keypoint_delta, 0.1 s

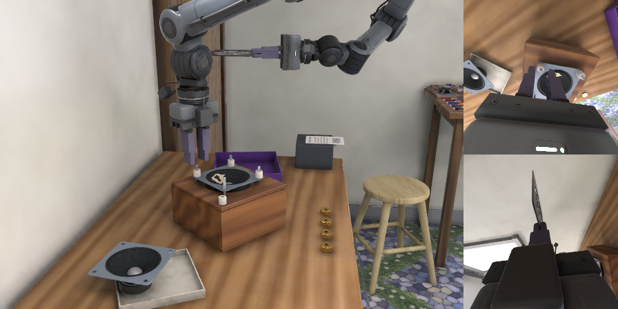R 65 163 1340, -100 0 -6, 0 100 0, 1. L -84 342 979, 0 100 0, 77 0 64, 26. Base. Camera 508, -1 33 94, 100 2 0

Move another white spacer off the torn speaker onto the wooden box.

R500500500500504500500495500 L500504500 B500500500
